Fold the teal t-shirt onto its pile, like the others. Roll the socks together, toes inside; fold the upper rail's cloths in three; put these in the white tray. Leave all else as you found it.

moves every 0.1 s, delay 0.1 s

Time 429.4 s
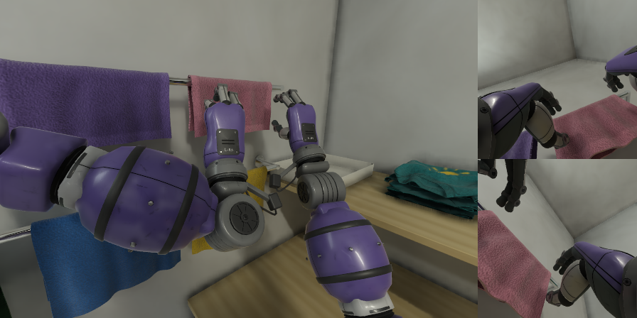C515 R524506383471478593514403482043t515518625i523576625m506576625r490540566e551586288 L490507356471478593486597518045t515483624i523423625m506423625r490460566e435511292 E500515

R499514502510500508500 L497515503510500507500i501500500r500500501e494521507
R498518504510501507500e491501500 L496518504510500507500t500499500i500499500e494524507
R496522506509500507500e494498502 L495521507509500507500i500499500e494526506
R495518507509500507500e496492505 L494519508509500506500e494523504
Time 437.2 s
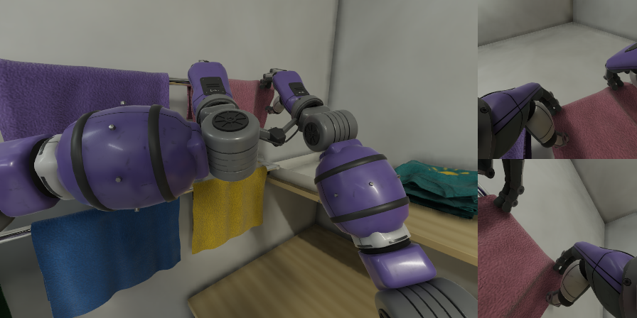C515 R518496391470519594487402516043t515517625i524576625m506576625r490540566e558565297 L483497364471519594512598484044t515483624i524423625m507424626r490460567e428522294 E500515

hold
hold
hold
hold
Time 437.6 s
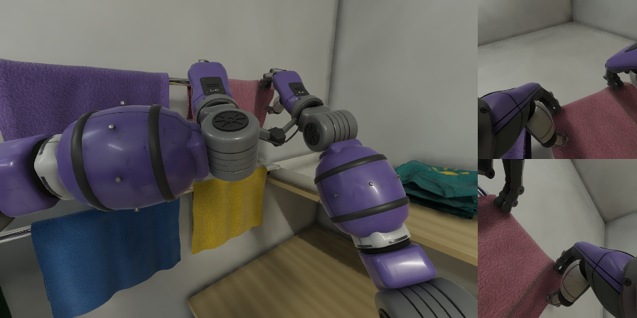C515 R518496391470519594487402516043t515517625i524576625m506576625r490540566e558565297 L483497365471519594512598484044t515483624i524423625m507424625r490460567e428522294 E500515

hold
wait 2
R501503499 L501502498
R503505497500500500500 L503504496
R504508497502500502500 L504507496502500502500
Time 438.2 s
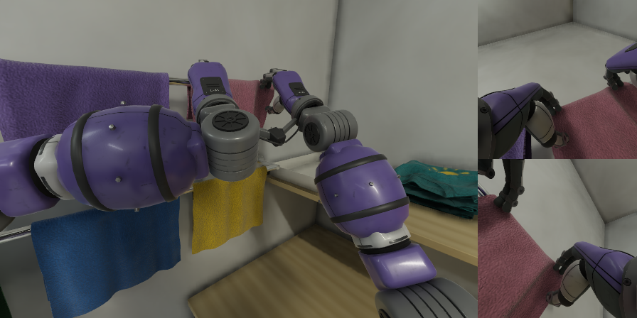C515 R518497391470519594487402516044t515517625i524576625m506576625r490540566e558566297 L484497364471519594512598484044t515483624i524423625m507424625r490460567e428522294 E500515

R504510497505500504500 L503510497505500504500
R503515496508500506500 L503515496508500506500
R503519495510500508500 L503519495510500508500
R504521495511500509500 L504521495511500508500e497508501
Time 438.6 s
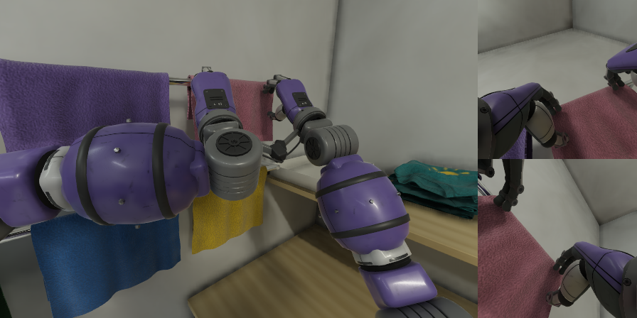C515 R520501389470512595492401510044t515517625i524577625m506576625r490540566e557573295 L485501362470512595507599490044t515483624i524423625m507424625r490460567e428525295 E500515

R504522495511500509500 L504522495512500509500
R504521495512500509500 L505521495512500509500
R504522496512501509500 L504522496511500509500
R503520497511501509500 L503520497511500508500
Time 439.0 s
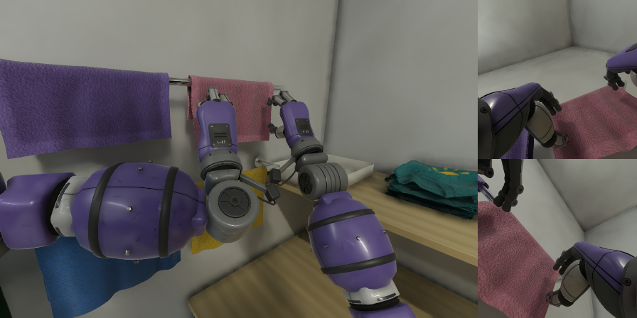C515 R521509387469492595505400494044t515517625i524577625m506576625r490540566e553584289 L487509360470492595494600507044t515483624i524423625m507424625r490460567e427529296 E500515

R502520497511500509500 L502519498511500508500
R501519499511500508500 L501519499511500509500e499519502
R500519501511500508500 L500519500511500509500e496524501
R498518502512500509500 L498519502511500509500e495525500
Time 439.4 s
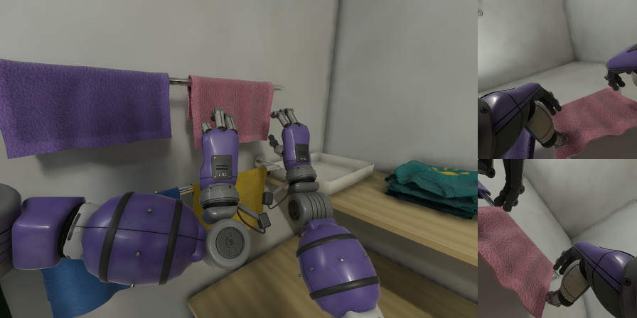C515 R523517386472473592517404478044t515517625i524577625m506576625r490540566e548589286 L488516359472473592482596523044t515483624i524423625m507424625r490460567e427535297 E500515

R497517502512500509500 L498518502511501508500
R497513502509500507500 L498515502509500507500
R499509501506500505500e498492505 L499510502507500505500
R500505501503500503500e502495504 L500505501504500503500
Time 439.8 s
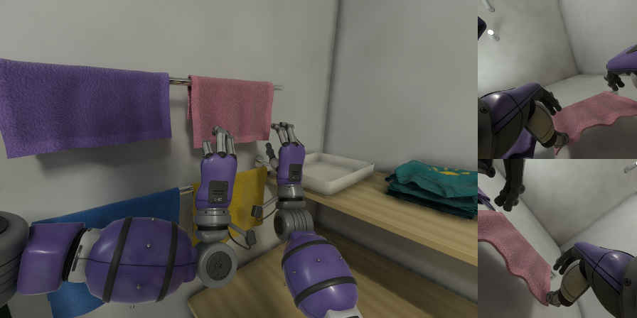C515 R522523386476456587528412463044t515517625i524577625m506576625r490540566e544588287 L487523359476456587471589537044t515483624i524423625m507424625r490460567e426543296 E500515

Re501497502
L500500500
hold
R500501500
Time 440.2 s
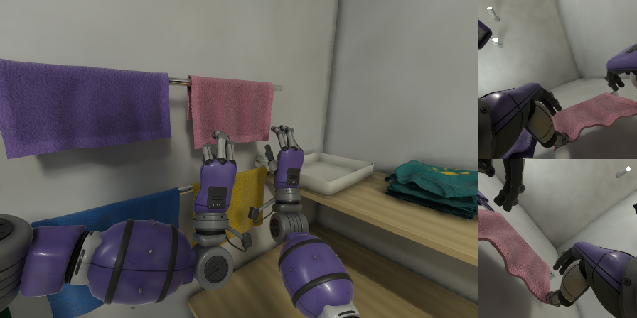C515 R522524387477453585531413460044t515517625i524577625m506576625r490540566e544586288 L487524360478453585469586540044t515483624i524423625m507424625r490460567e426543297 E500515

hold
hold
hold
hold
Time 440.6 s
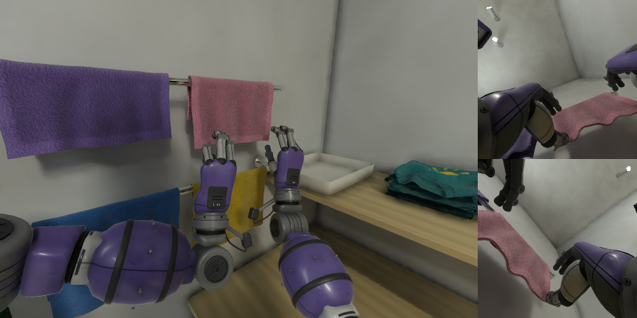C515 R522524387477453585531413461044t515517625i524577625m506576625r490540566e544586288 L487524360478453585469586540044t515483624i524423625m507424625r490460567e426544297 E500515

R498499502t500496500i500504500m500504500 L498499503t500505500i500496500m499495501
R496498505t500494500i500506500m500506500 L495498506t500506500i500494500m499494501
R493497509i500505500e500487509 L492497509i500495500
R491497511e501482511 L491496511
R491497512e498480511 L491496512
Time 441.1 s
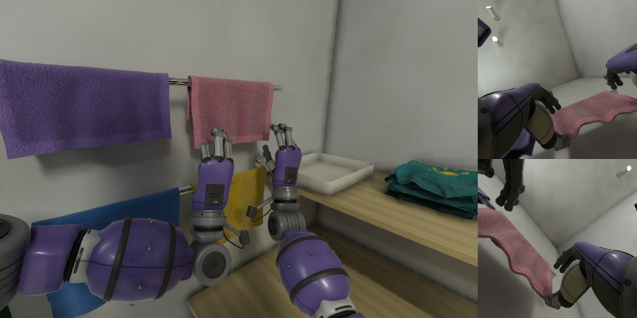C515 R520523389477453585531413461054t515513625i524582625m506581625r490540566e544584290 L486523362478453585469586540054t515488624i524418625m506419626r490460567e426543296 E500515

R491497512e494480510 L491497511
R491497512e493479510 L491498511
R492495510e494480509 L492496510
R495493505 L496493506
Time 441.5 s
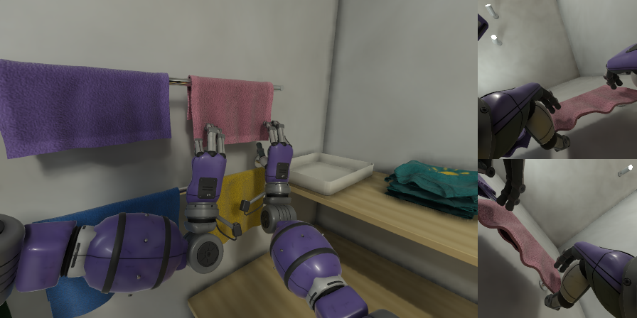C515 R517522394477453585531413461055t515512625i524582625m506582625r490540566e542575294 L482522367478453585469586540055t515488624i524418625m506418626r490460567e425543296 E500515

R499492502 L499491502
R500490500 L500489500
R500489500 L500490500
R500492501e505495502 L500493500
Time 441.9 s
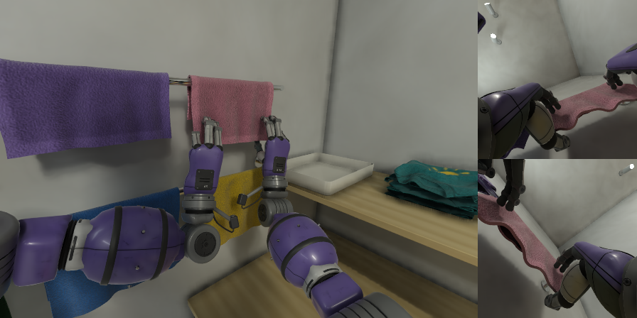C515 R515519395477453585531413461055t515512625i524582625m506582625r490540566e541571295 L481519368478453585469586540055t515488624i524418625m506418626r490460567e424541296 E500515

R500494500e506495502 L500495500
Re504498501 L500497500
R500499500 L500498500
hold
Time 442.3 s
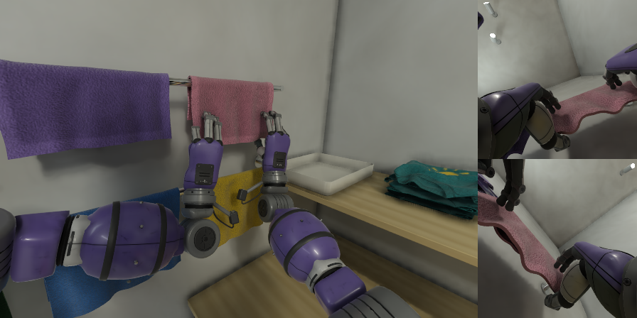C515 R515516395477453585531413461055t515512625i524582625m506582625r490540566e543570296 L481516368478453585469586540055t515488624i524418625m506418626r490460567e424540296 E500515

hold
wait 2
Rt500504500i500497500m500497500 Lt500496500i500503500m500503500
Rt500506500i500495500m500495500 Lt500494500i500505500m500506500
R499500500i500495500m500495500 Lt500494500i500505500
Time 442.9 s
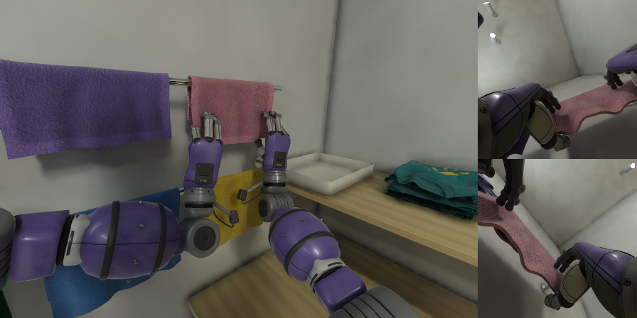C515 R516516395477453585531413461052t515513625i524581625m506581625r490540566e543570296 L481516368478453585469586540052t515487624i524419625m506420626r490460567e424540296 E500515

Rt500505500i500495500m500495500 Lt500495500i500505500m500506500
Rt500504500i500495500m500495500 Lt500496500i500505500m500506500
Rt500504500i500495500m500495500 Lt500496500i500505500m500506500
Rt500504500i500495500m500495500 Lt500496500i500505500m500506500
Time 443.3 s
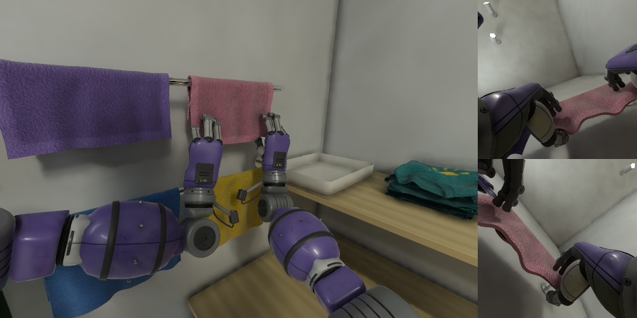C515 R515516395477453585531413461039t515519625i524574625m506574625r490540566e542570296 L481516368478453585469586540039t515481625i524426625m506428626r490460567e424540296 E500515

Rt500505500i500495500m500495500 Lt500496500i500505500m500506500
Rt500505500i500495500m500495500 Lt500496500i500505500m500506500
Rt500505500i500495500m500495500 Lt500495500i500505500m500506500
Rt500505500i500495500m500495500 Lt500495500i500506500m500506500
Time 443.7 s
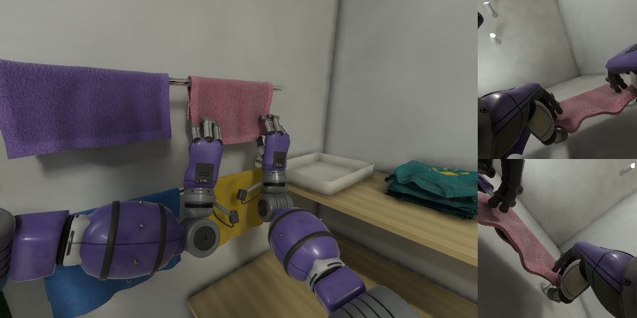C515 R515516395477453585531413461026t515526625i524567625m506567625r490540566e542570296 L481516368478453585469586540026t515475625i524433626m506436626r490460567e424540296 E500515

Rt500505500i500495500m500495500 Lt500495500i500506500m500506500
Rt500505500i500495500m500495500 Lt500495500i500506500m500506500
Rt500505500i500495500m500495500 Lt500495500i500506500m500506500
Rt500506500i500495500m500495500 Lt500495500i500506500m500506500
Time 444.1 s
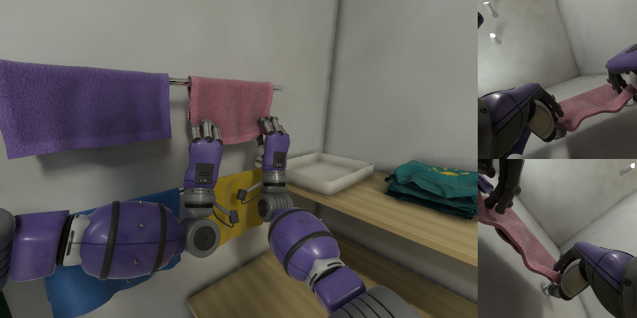C515 R515516395477453585531413461016t515531625i524562626m506561626r490540566e542570296 L481516368478453585469586540014t515470625i524439626m506443626r490460567e424540296 E500515

Rt500506500i500494500m500495500 Lt500495500i500506500m500506500
Rt500506500i500494500m500495500 Lt499495500i500506500m500506499
Rt500506500i500494500m500494500 Lt499494500i500506500m500506499
Rt500506500i500494500m500494500 Lt500494500i500507499
